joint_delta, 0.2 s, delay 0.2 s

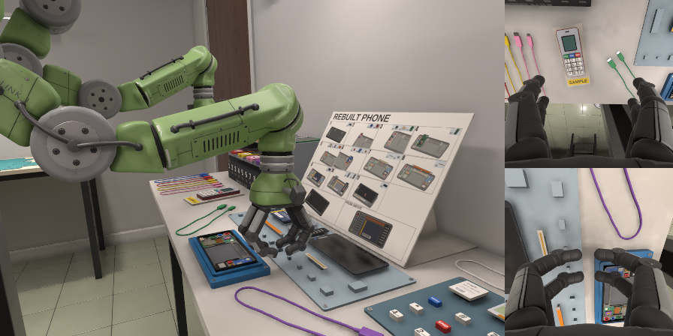R joints -3 -21 55 68 127 133 -48, 432 -195 35, -7 -6 -100, -100 -1 7, 15, tips 18 -16 130, 18 15 130, -18 16 130, -18 -15 130. L joints 15 -31 86 60 65 -154 140, 432 289 173, 0 0 -100, 0 -100 0, 126, tips 18 74 147, 18 -74 147, -18 -74 147, -18 74 147. Torso joints 734. Base. Camera 207 -693 303, 34 92 -19, 93 -36 -5

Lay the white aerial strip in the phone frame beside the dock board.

R535626420438579415526495t500502500i500498500m500498500r500502500 L500498501501501499500500 B500500500
